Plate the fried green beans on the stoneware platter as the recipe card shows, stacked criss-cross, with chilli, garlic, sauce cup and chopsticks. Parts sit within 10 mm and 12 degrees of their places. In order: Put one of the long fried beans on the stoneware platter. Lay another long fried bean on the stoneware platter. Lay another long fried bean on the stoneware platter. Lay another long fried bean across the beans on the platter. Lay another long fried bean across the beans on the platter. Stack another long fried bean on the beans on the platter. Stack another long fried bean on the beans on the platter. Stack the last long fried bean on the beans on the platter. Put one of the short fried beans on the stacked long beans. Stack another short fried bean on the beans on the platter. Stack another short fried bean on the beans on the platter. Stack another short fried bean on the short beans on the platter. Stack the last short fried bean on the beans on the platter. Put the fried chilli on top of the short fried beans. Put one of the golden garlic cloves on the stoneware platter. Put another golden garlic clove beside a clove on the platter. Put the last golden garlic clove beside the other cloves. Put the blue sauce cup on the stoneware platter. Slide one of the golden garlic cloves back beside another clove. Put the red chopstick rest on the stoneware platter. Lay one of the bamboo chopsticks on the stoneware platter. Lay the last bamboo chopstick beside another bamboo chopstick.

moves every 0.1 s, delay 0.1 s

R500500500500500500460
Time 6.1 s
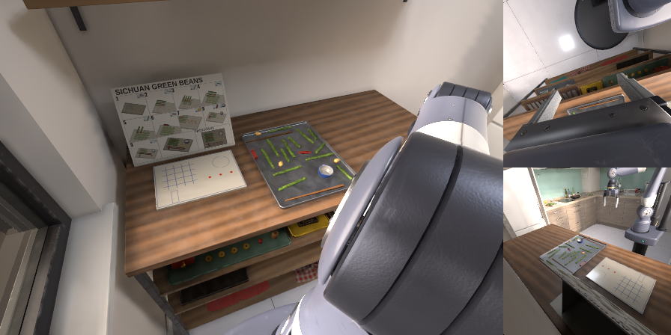C544 R574604329500600501404500472110e522527265

R498504505500504500460
R494511513500510500460
R489521523500514500460
R484529531500517500460
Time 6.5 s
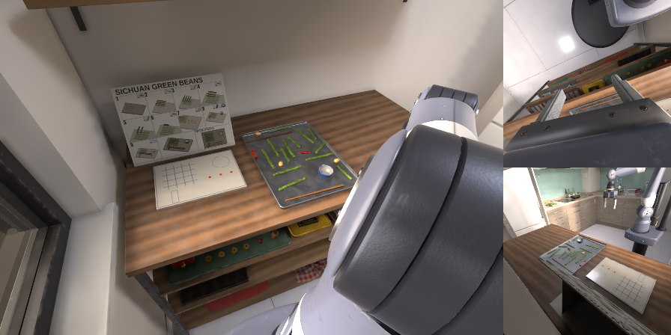C544 R572607333500600501402500482086e524527267

R482532536500519500460
R482533538500519500460
R481533538500519500460
R481532538501519500500
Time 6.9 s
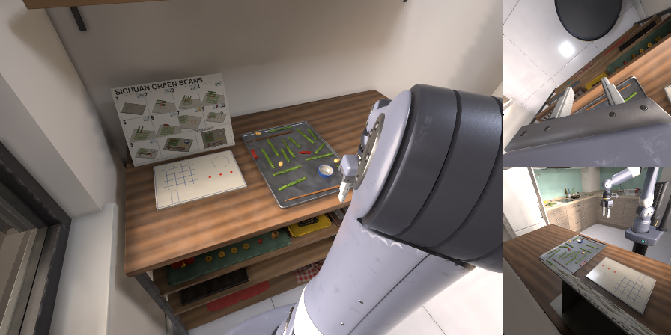C544 R565621349500600500400500509050e531527279

R481531539501519500500
R481530539501519500500
R480529540501519500500
R480529541501519500500
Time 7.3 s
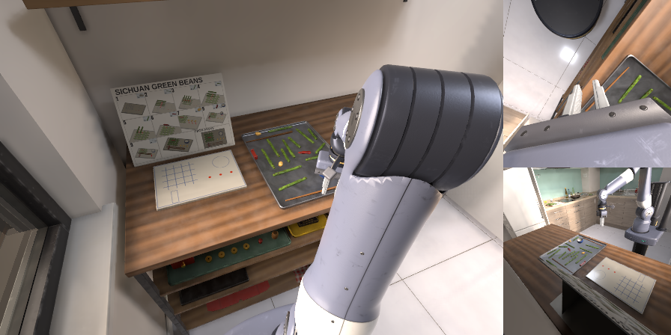C544 R556635366501600500407501537024e535530296

R480528541501519500500
R480526541501519500500
R480525542501519500500
R480524543501519500500
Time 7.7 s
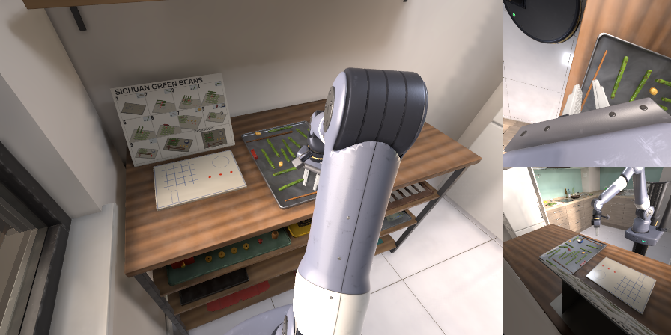C544 R548647384501600500422501562024e535538315

R480522542501519500500
R481520540501519500500
R484518533501517500500
R489514523501514500500
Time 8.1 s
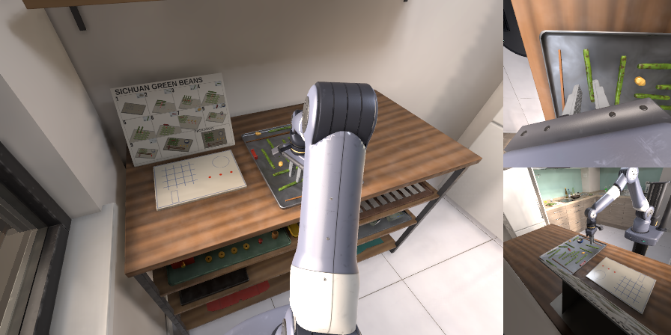C544 R540656402501600500442501582024e533549331

R494509513501509501500
hold
hold
R500499499500500500500
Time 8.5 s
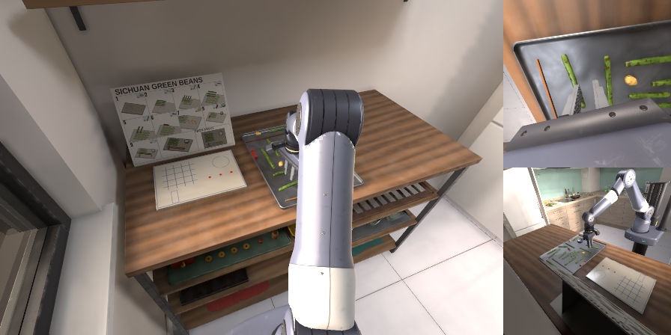C544 R537660407500600500452500588024e532555337

hold
hold
R504500493
R509503483500501500500
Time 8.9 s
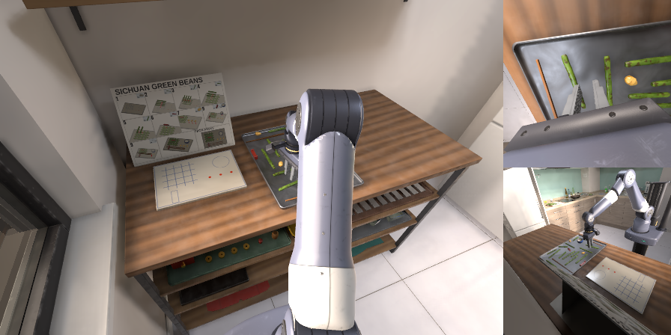C544 R537660407500600500452500588024e532555337

R511512479
R510525483
R506529489
R500500500
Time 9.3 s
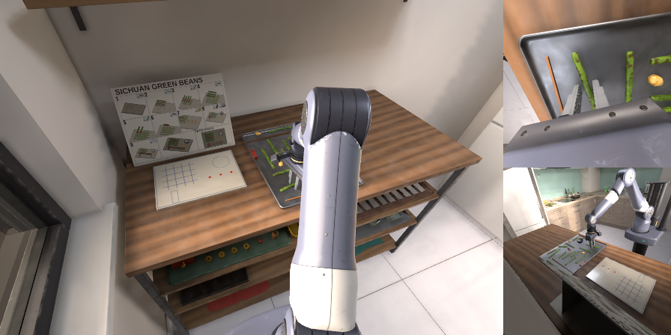C544 R541665400500600500452500588024e534554336

hold
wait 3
R500500499500500500505
hold
R500500500
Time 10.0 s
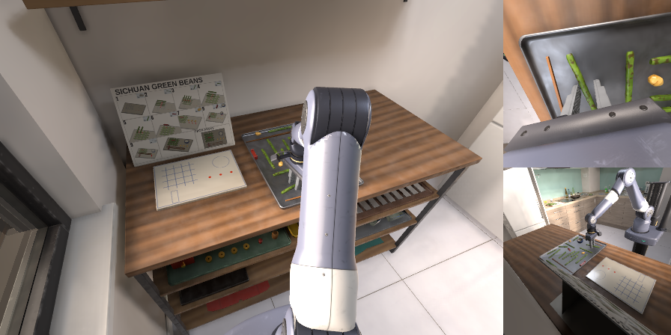C544 R541665400500600500452500588028e534553336

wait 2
R500490500
R500483498500501500492
R498489490501506500500
R495501481500512500500
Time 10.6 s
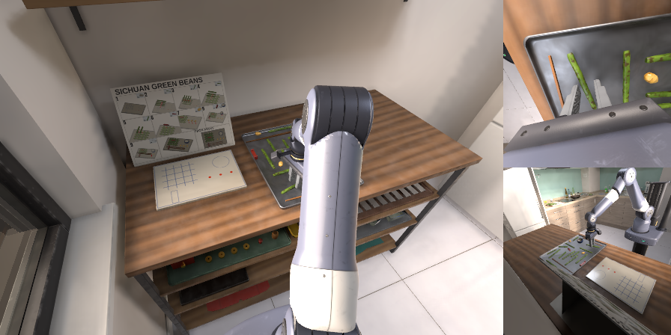C544 R541662400500600500453500588027e534552334

R494505480500514500500
R496503484500511500500
R498501491500507500500
hold
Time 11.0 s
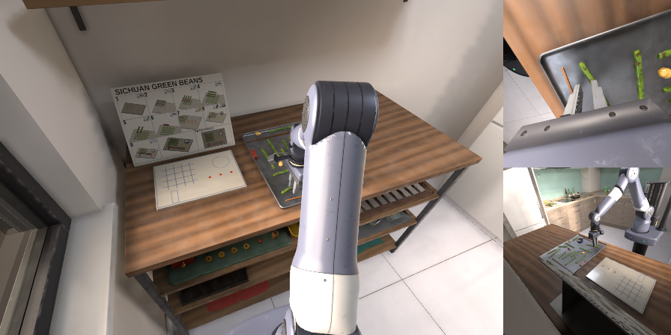C544 R539663393500600500469500595020e533548330

hold
R500499499
hold
B503497500
B511487500
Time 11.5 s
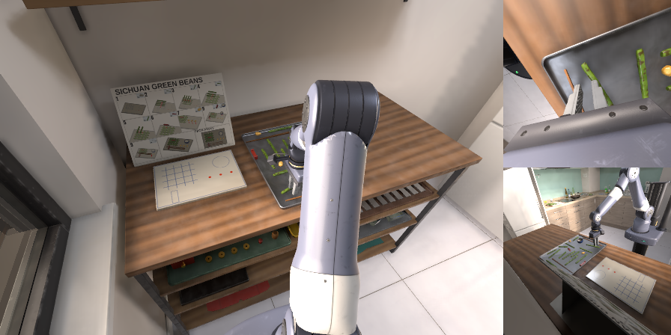C544 R538663392500600500472500596020e533548330

B520475500
B527466500
B529465500
B524471500
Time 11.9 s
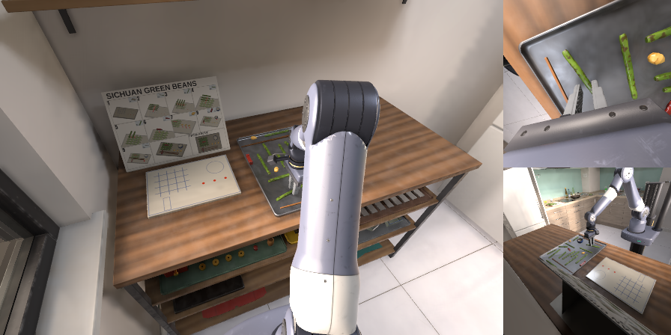C544 R539663392500600500471500596020e533548330

B515482500
hold
hold
B500500500
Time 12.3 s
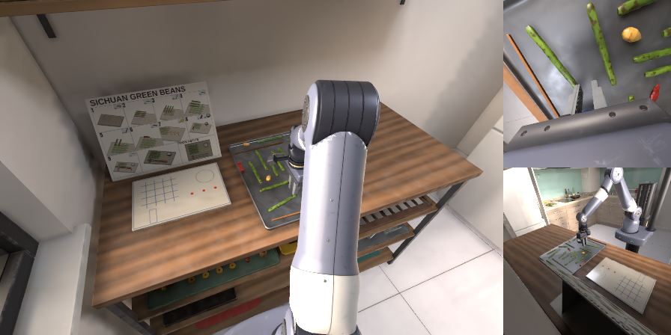C544 R538663391500600500471500596020e532548329

B502498500
B503497500
B503496500
B503496500
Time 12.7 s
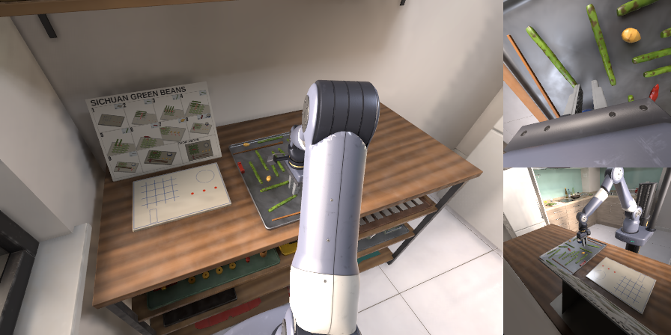C544 R538663392500600500471500596020e533548330

B504495500
B504495500
B505494500
B505494500
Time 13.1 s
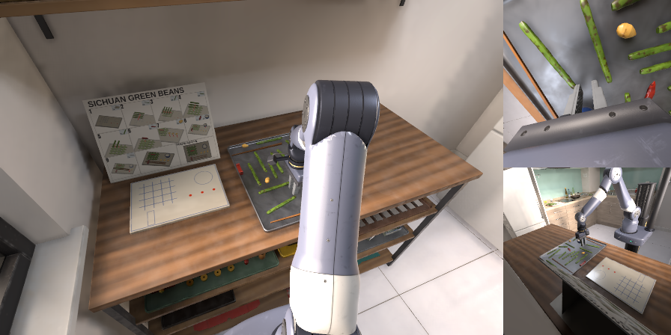C544 R538663392500600500471500596020e533548330

B506493500
B506493500
B506492500
B506492500
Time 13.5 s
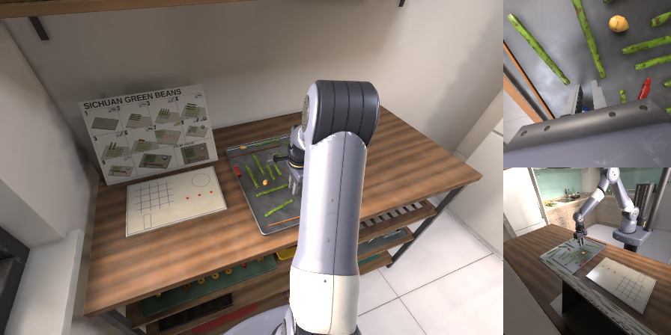C544 R538663392500600500471500596020e533548330

B507492500
B507492500
B507492500
B507492500
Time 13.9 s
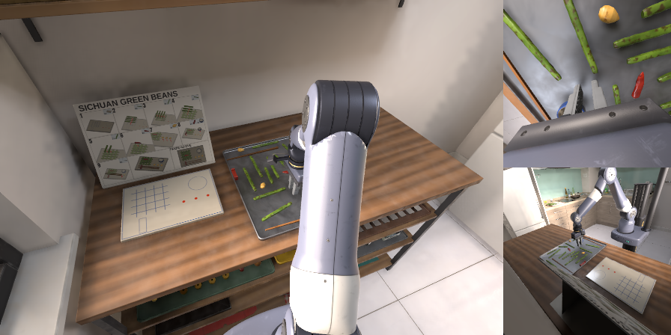C544 R538663392500600500471500596020e533548330

B507492500
B506492500
B506492500
B507492500
